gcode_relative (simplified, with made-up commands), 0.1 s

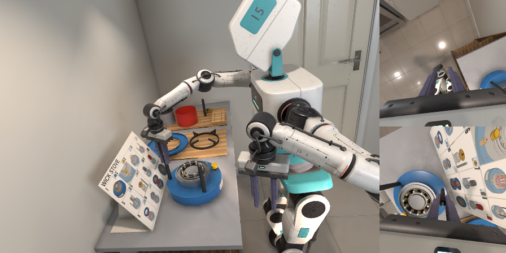R 587 0 171, 0 0 -100, 81 -58 0, 17. L 220 421 257, 0 0 -100, 92 -39 0, 37. Base. Camera 335 972 829, 10 -89 -45, -98 -2 -18

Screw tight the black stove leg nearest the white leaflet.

T1 G91 G1 X0.0 Y0.0 Z0.0 A0.0 B0.0 C0.0 S31.8
